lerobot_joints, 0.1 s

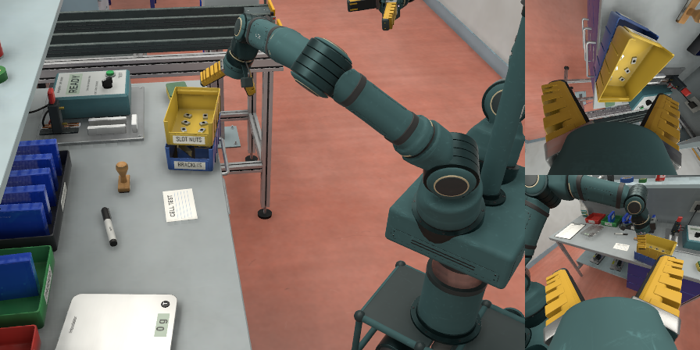R joints -10 -8 -3 126 64 52 68, 419 -55 408, 30 91 -30, 95 -29 7, 87. L joints 26 40 49 88 -66 59 -4, 671 190 226, 41 2 -91, 64 71 30, 87. Torso joints 117. Camera -269 1322 982, 48 -66 -57, -80 -59 2
{"right_j1.pos": -9.5, "right_j2.pos": -7.6, "right_j3.pos": -3.5, "right_j4.pos": 126.4, "right_j5.pos": 64.5, "right_j6.pos": 51.9, "right_j7.pos": 67.6, "right_grip.pos": 100, "left_j1.pos": 25.8, "left_j2.pos": 39.6, "left_j3.pos": 48.6, "left_j4.pos": 87.6, "left_j5.pos": -66.1, "left_j6.pos": 58.8, "left_j7.pos": -4.2, "left_grip.pos": 100, "t1.pos": 117.0}

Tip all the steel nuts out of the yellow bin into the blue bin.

{"right_j1.pos": -9.6, "right_j2.pos": -7.6, "right_j3.pos": -3.5, "right_j4.pos": 126.3, "right_j5.pos": 64.4, "right_j6.pos": 52.0, "right_j7.pos": 67.7, "right_grip.pos": 100, "left_j1.pos": 25.3, "left_j2.pos": 42.2, "left_j3.pos": 50.1, "left_j4.pos": 86.7, "left_j5.pos": -69.0, "left_j6.pos": 58.4, "left_j7.pos": -6.8, "left_grip.pos": 100, "t1.pos": 116.3}
